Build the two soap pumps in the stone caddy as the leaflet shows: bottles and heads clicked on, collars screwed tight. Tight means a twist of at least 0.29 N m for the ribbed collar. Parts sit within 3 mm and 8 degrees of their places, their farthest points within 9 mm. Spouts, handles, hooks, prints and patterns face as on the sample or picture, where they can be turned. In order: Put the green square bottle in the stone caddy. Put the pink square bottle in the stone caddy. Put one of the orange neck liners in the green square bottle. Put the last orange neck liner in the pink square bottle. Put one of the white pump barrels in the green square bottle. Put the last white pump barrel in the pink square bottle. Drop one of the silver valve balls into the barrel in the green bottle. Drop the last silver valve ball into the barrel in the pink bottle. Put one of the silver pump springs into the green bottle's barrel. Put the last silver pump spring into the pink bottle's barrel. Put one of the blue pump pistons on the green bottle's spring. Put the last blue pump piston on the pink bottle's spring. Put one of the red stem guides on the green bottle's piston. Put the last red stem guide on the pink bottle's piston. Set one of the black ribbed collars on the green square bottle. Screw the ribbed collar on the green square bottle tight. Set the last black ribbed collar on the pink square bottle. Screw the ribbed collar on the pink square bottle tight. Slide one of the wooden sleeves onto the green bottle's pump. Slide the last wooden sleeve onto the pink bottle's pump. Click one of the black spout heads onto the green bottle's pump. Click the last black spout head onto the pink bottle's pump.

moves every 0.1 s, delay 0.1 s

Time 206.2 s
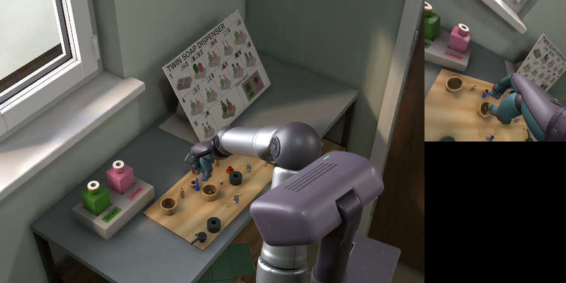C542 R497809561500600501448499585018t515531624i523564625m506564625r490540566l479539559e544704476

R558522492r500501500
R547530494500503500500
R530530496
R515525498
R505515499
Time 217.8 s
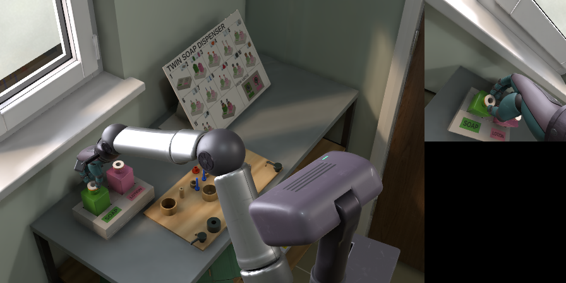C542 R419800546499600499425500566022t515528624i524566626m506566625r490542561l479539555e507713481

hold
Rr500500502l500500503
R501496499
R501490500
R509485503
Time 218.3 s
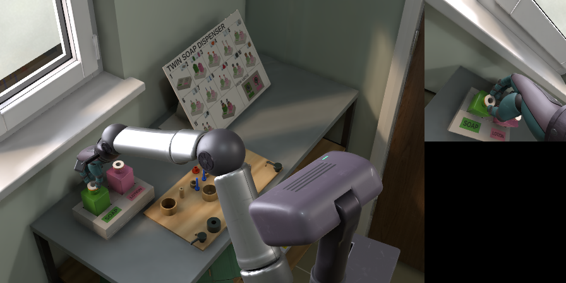C542 R419800546499600499425500566022t515528624i524565626m506566625r490540566l478540559e507713481

R522483508500501500500
R538488514500503500500
R551497520500505500500
R559505523500507500500
R563510525500509500500e529494502
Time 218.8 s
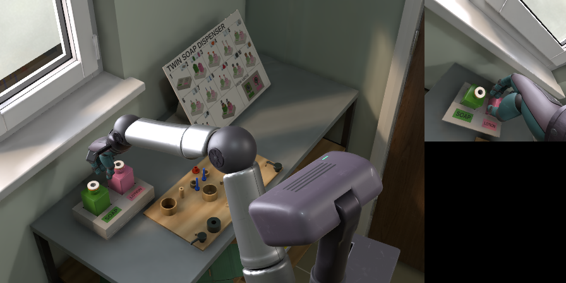C542 R430795550499600499427500568022t515528624i524565626m506566625r490540566l478539559e514710480

R563511524500510500500e528495502
R563512524500510500500
R563511524500510500500
R563511524500510499500
R563511524501510499500
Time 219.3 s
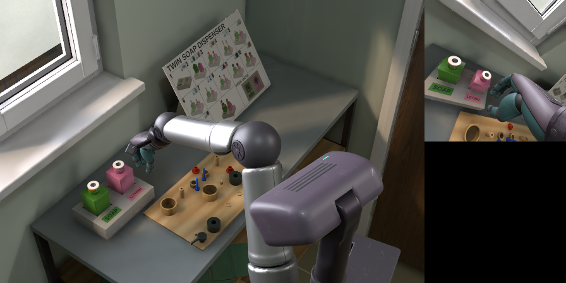C542 R456799561499600499437500578022t515528624i524565626m506566625r490540566l478539559e526708480

R563512524500510499500
R563512525500510500500
R563512524500510500500
R563511524500510500500
R563510524501510500500
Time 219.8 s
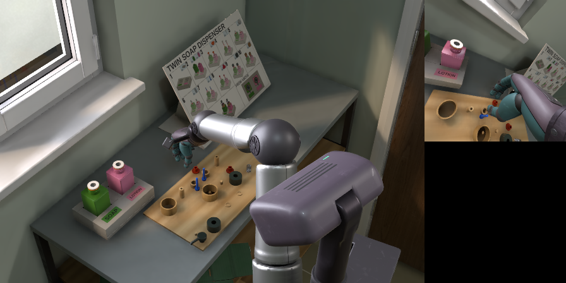C542 R483805572499600499449500586022t515528624i524565626m506566625r490540566l478539559e535708483

R563511524501510499500
R563511524500510499500
R563511524500509499500
R563512524500509500500
R558517522500508500500
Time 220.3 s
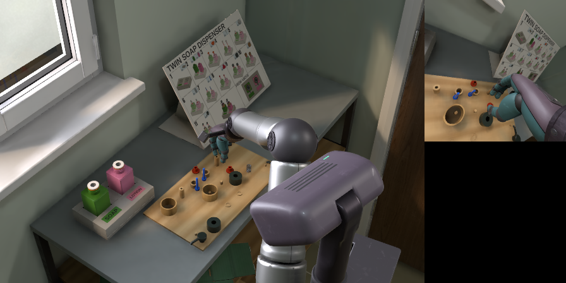C542 R509810583500600500462500593022t515528624i524565626m506566625r490540566l478539559e544711487

R548525518500506500500
R533528512
R519526506
R508518502
hold
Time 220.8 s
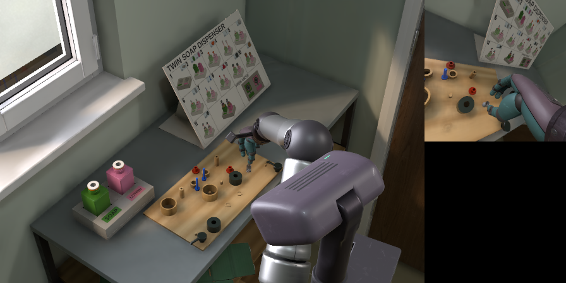C542 R528820590500600499470501595022t515528624i524565626m506566625r490540566l478539559e553718493

R500503499
hold
hold
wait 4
R499499498
hold
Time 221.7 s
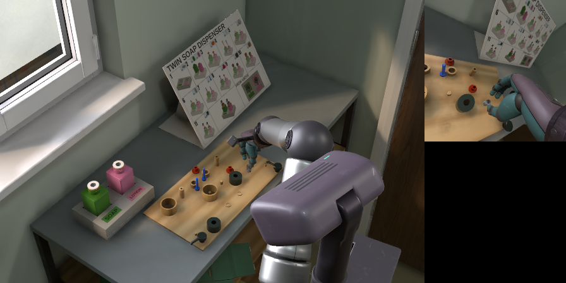C542 R528822591500600499470501595022t515528624i524565626m506566625r490540566l478539559e554719494

hold
R500499499
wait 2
R500506499501501500500
R500512499
R500517499
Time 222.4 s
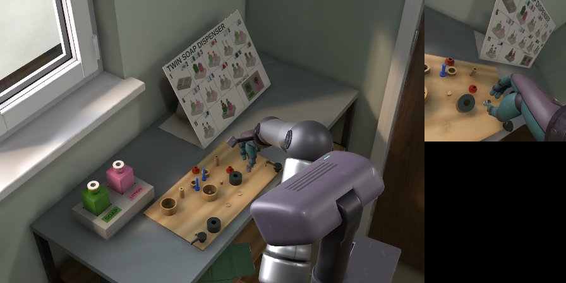C542 R528823590500600500470500595022t515528624i524565626m506566625r490540566l478539559e553719495

R500515499
R500512499
R500508498
R500504499
hold
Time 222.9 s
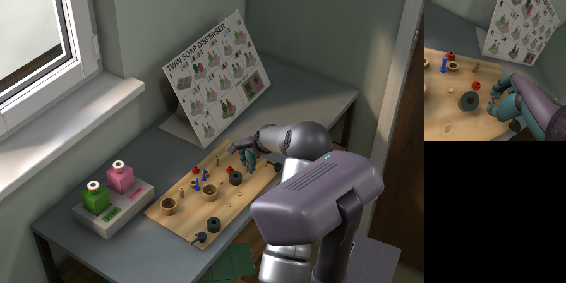C542 R528829590500600500470500596022t515528624i524565626m506566625r490540566l478539559e553722497

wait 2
Rt500505500i500494500m500495500
hold
Rt500505500i500493500m500495500
Rt500505500i500493500m500495500
Rt500505500i500493500m500495500
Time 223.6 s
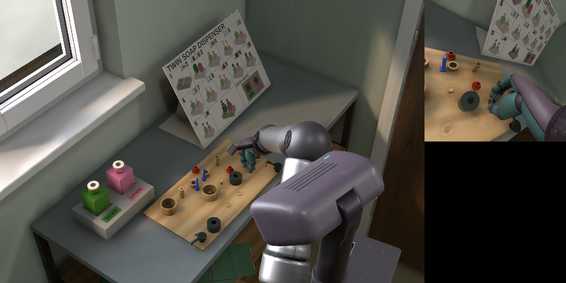C542 R528829590500600500470500596012t515533625i524559626m506561625r490540566l478539559e553722497

Rt500505500i499493499m500495500
Rt500503499i499497499m500499499
Rt501508497i499497498m500498498r500500499l501500499
Rt501513495i499496498m500496497r500500497l501500497
Rt501509497i499496498m500496498
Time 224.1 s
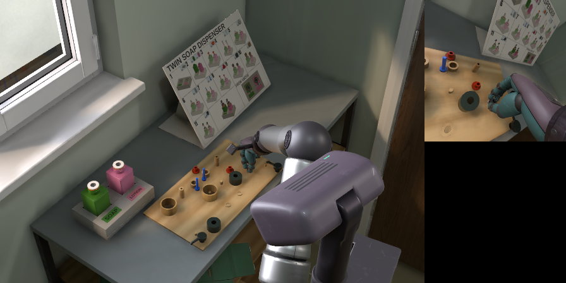C542 R528829591500600500470500596006t515535625i524554626m506558625r490540566l478539559e554722497

Rr500500497
Rt501506498r500500497l500500498
Rt501507498l500500498
Rr500500497l500501498
hold
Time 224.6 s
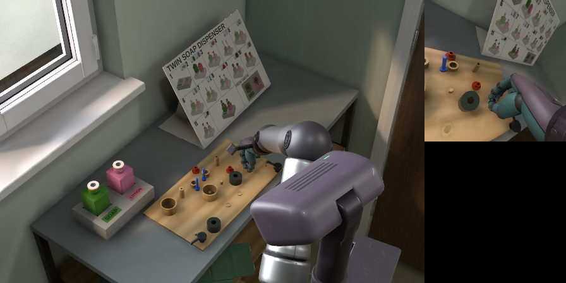C542 R528829590500600500470500596005t515536624i524554625m507558625r490540561l479540555e554722497

Rr500500497l500501498
hold
R500494499
R499488499r499501499l500501499
R496476498
R490468496500499500500
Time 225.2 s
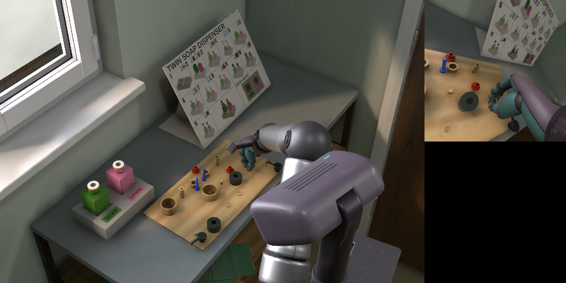C542 R528827590500600500470500596005t515536624i524554625m507558625r490541557l478541552e553722497

R474465492500498500500r500502499
R458467488500496500500
R445471485500494500500
R439475484500493500500
R438477483500492500500
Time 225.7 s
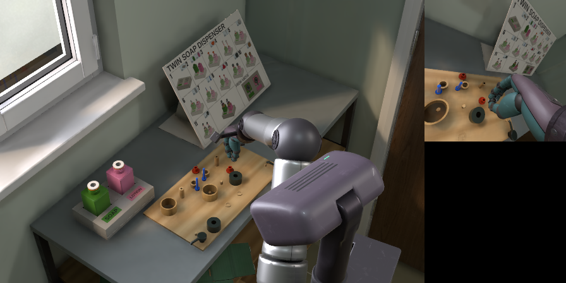C542 R513814587500600500466500594005t515536624i524554625m507558625r490543557l478542552e546715491

R437477483500491500500
R437477483500491500500
R437477483500491500500e478495493
R437477483500492500500
R438477483500492500500
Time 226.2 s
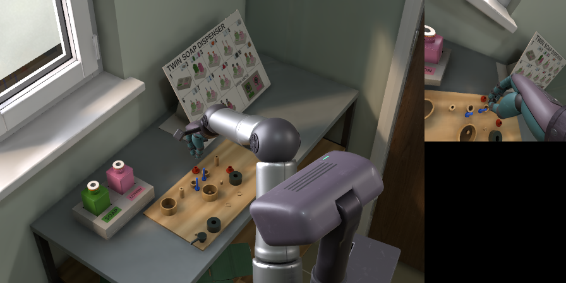C542 R486804580500600500454500589005t515536624i524554625m507558625r490543557l478542552e535711486

R437477483500492500500
R438477483500491501500
R438477483500491501500
R438477483500491501500
R437477483500492500500
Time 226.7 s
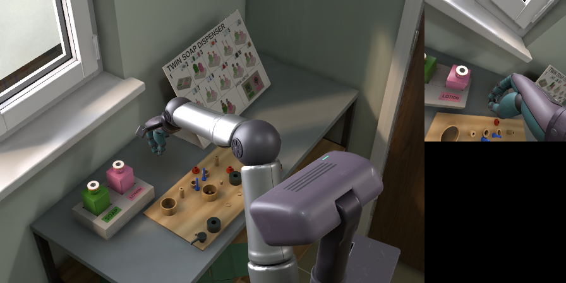C542 R460795573500600500443500582005t515536624i524554625m507558625r490543557l478542552e525710484

R438480484500492500500
R445492485500494500500
R455506487
R472516491500498501500
R486518496
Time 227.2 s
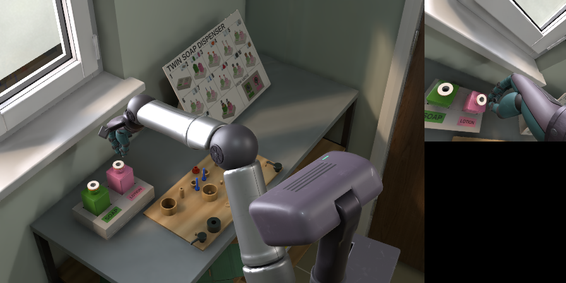C542 R436791567500600500436500577005t515536624i524554625m507558625r490543557l478542552e514713485

R497512499
R500506500
hold
R501500499i499497499m499495498
hold
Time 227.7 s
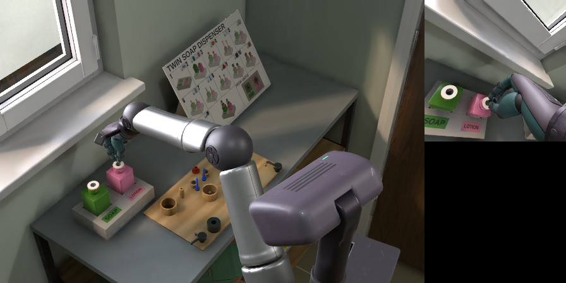C542 R434796567499600500435500576005t515536624i524554625m507558625r490543557l478542552e511715486

hold
hold
hold
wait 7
R500502500496500496500
R499504500491500492500
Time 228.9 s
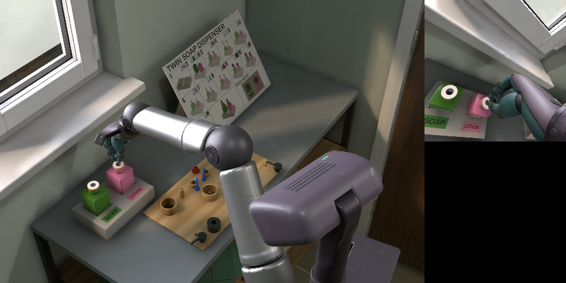C542 R434796567500600500436500576005t515536624i524554626m506558625r490543557l478542552e511715486

R497506502486500488500
R496505503485500487500
R497504504486500488500
R498502503489500491500
R498501502493500494500t501509497l500500499
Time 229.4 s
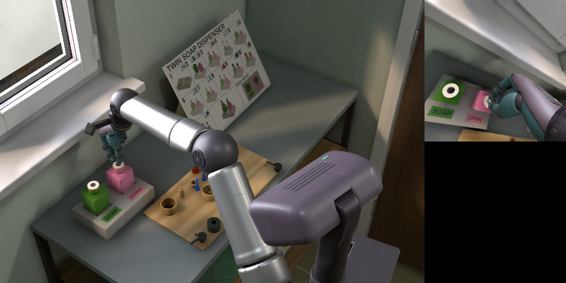C542 R433798567516597481438525574005t515536624i524554626m506558625r490543557l478542552e504724493

R499500501
R499500501i499496499r500501499
R500500500502500502500
R501500498507500506500
R503500496512500510500i499495498
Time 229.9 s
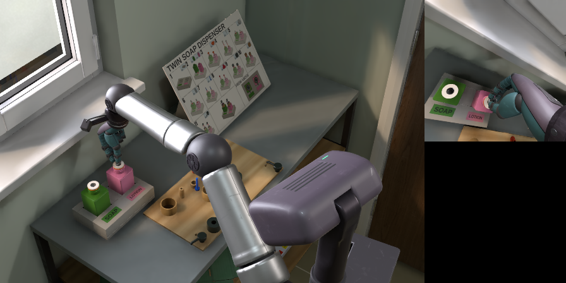C542 R432798568518596478438529573005t516536624i524555626m506558625r490543556l478542551e501730496

R505500494516500513500t500509497m500495498
R506501493517500514500
R506502493514500512500
R505502494511500509500
R503501497506500506500
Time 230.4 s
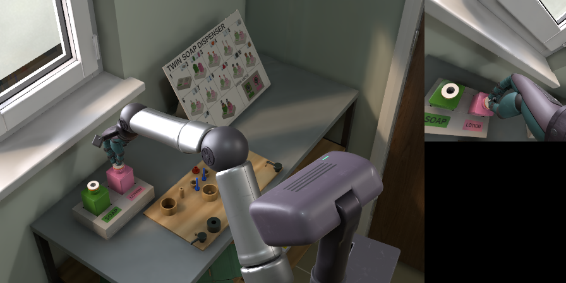C542 R433799567501600499436502576005t515536624i524554625m506558625r490543556l478542551e509717488

hold
R501500499t501510497m500494497
hold
hold
hold
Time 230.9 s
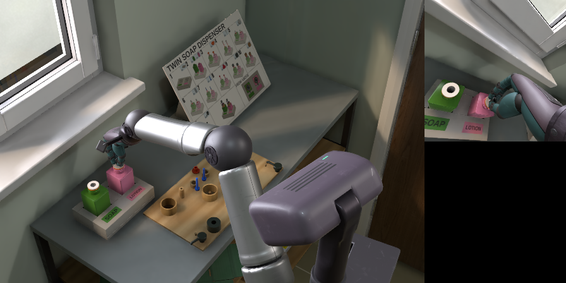C542 R434800566498600502436497576004t515536624i524554625m506558625r490543556l478542551e511715486

Rt500505499i499498500m500497499
Rt499500500i500499500m500500501
Rt500498500i500502500m500502500
Rt500496499i500504499m500504499
Rt500494499i500511499m500506499r500499502l500499501
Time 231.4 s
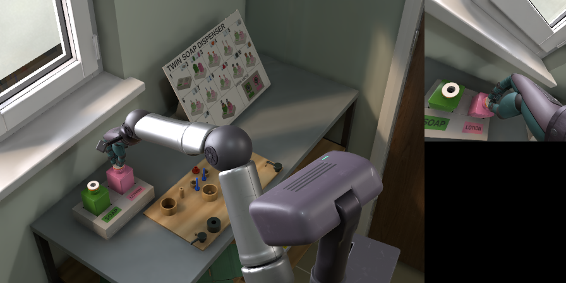C542 R434800566498600502436497576008t515534624i525555626m506559625r490543556l478542551e511715486

Rt500494500m500506500r500498505l501497503
Rt500497501i500506501m500503501r500499504l500499504
Rt500500501i499501501r500498506l501499503
Rm500499500r500499505l500501504
Rl501499505
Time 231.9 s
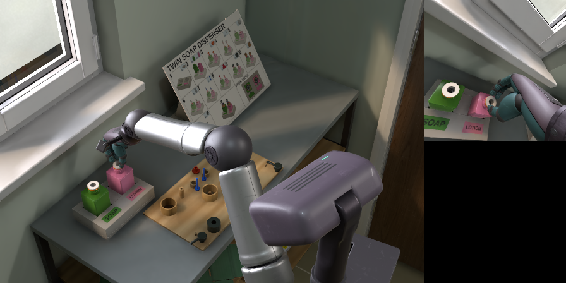C542 R434800566498600502436497576021t515529624i524564626m506565626r490541562l478540555e511715486

hold
Rr500500502
R501497499
R501494499
R501490499
R501488500
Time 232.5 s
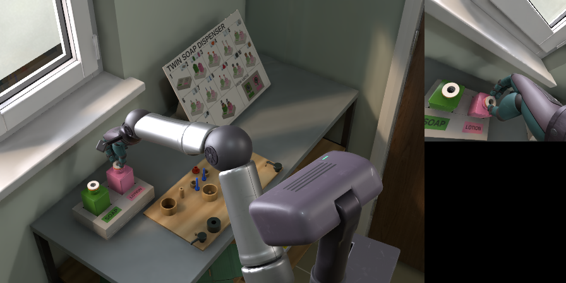C542 R434799566498600502436497576020t515529625i523564626m506564625r490541566l479539559e511715486

R501489500
hold
R500496499
hold
hold
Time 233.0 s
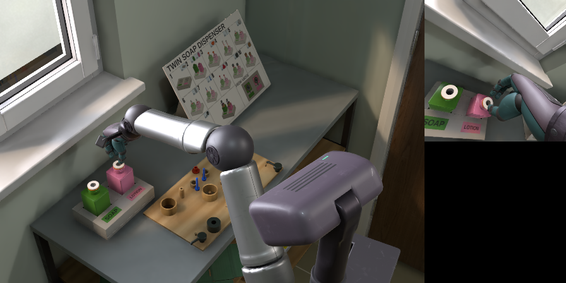C542 R434796566498600502436497576020t515529625i523564626m506564625r490541566l479539559e511714485

hold
Ri500501500
Rt500495501i500506501m500497498
Rt500483502i498520502m499485486
Rt500469501i495532500m499479468
Rt500465498i495534497m500486460
Rt501474496i494523496m501494465
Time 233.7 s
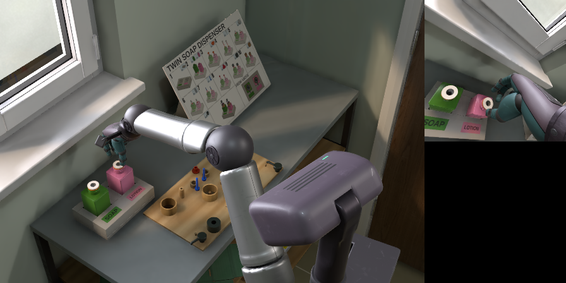C542 R433796566498600502436497576037t515514627i522583628m505549610r490541566l479539559e511714485

Ri496510497m501500482
Rm500499492
Rm500500497
hold
hold
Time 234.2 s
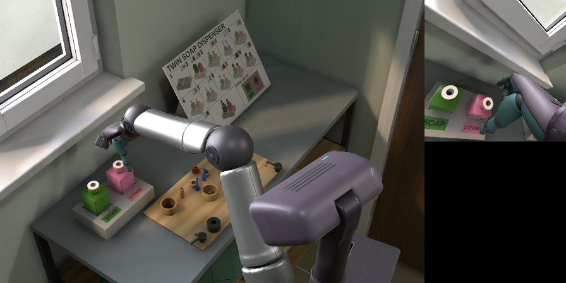C542 R433796566498600502436497576070t516488623i516603625m506544574r490541566l479539559e511714485

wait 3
R506501500t499513502i499493501
R513502500t499517500i499488501
R525506502500502500500t500516496
R537508503500503500500t500512490e519493499
R548512504500506499500t501512484i500494491e522492498
R556514505500508499500t501511487i500491486e523491496
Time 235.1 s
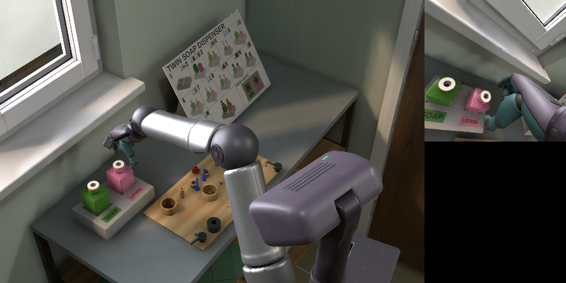C542 R440798567498600502437497577045t515507620i515590626m506544574r490541566l479539559e515713485

R559515505499510499500t501513492i501489483
R560515506499510499500t501510497i502491489
R561516506499510499500t501511499i502490495
R561516506499510499500t500504500i501490499
R561517505499510499500t500502500i500495500
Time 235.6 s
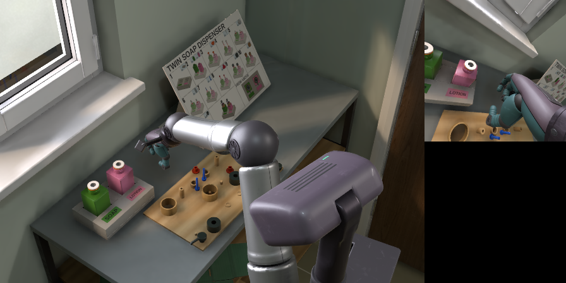C542 R464804570499600501448498585019t517525607i517574608m506544574r490541566l479539559e524709483

R559519505499510499500t500502498i501493497m500500499r500500499l500500499
R549525504499509499500t500497500i501496500m501500500r500499500l500501500
R536530503499507500500t501500500m500500501l500500501
R521528501t501502500m500500501r500500501l500500501
R510522500t501511496i502490495m500500499r500500499l500500499
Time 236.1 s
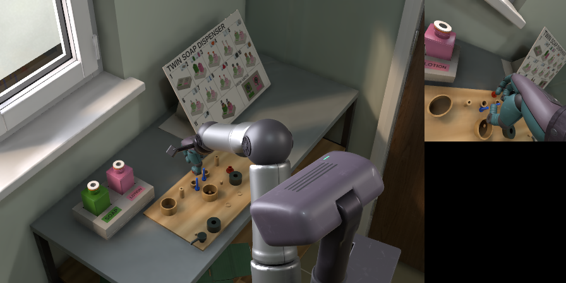C542 R487814572500600500460500591013t517526606i518565608m507544574r490540566l479539559e530709484

R504512499t500502500i500499500m500500499r500501500l500500499
Rt500507498i501492497m500500498r500500498l500500499
Rt500496502i499505503m500500501r500500501l500500501
Rt500497501
Ri499506502
